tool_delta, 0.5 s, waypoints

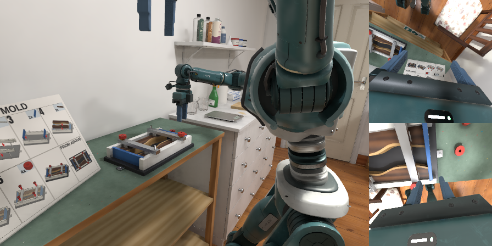R 0 285 1045, 0 100 -1, 43 1 90, 42. L -55 -46 516, 0 100 0, -30 0 -95, 110. Base. Camera 1262, 1 28 96, 100 -4 0

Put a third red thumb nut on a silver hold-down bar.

R532571567500500390503 L500500500 B500500500
